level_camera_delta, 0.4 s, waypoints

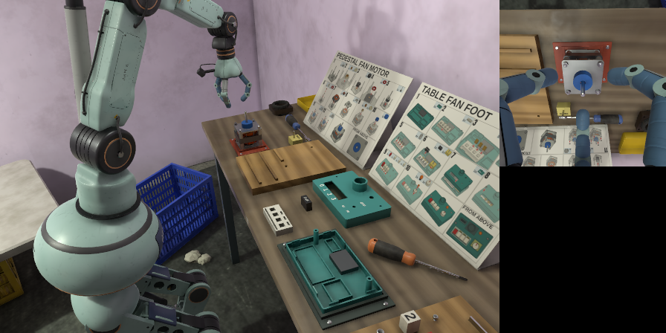R -104 450 1236, 0 100 0, 25 0 97, 62, tips 0 -39 141, 34 19 141, -33 20 141. Base. Camera 633, -5 50 87, 100 9 0

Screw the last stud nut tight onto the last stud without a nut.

done
